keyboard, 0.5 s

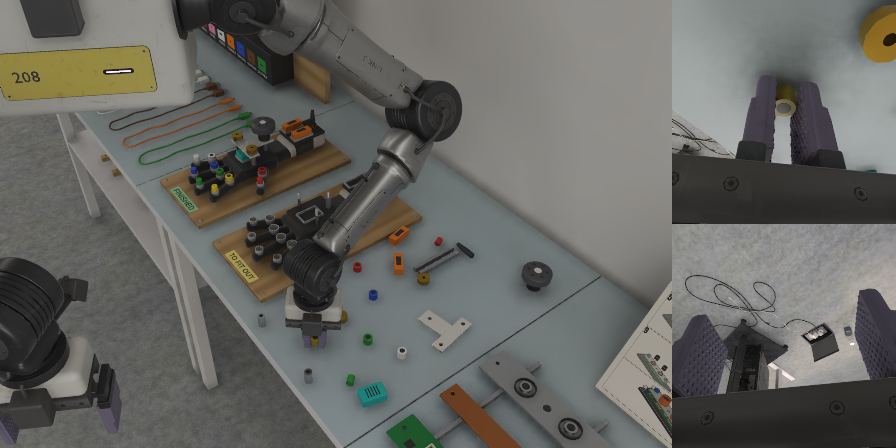R -295 622 386, 0 100 0, 99 0 12, 94. L -42 939 748, 0 100 0, 100 0 -7, 15. Base. Camera 958, 0 67 74, 100 1 0

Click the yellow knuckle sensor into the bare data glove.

L> a12 r31 w53 e11 x15
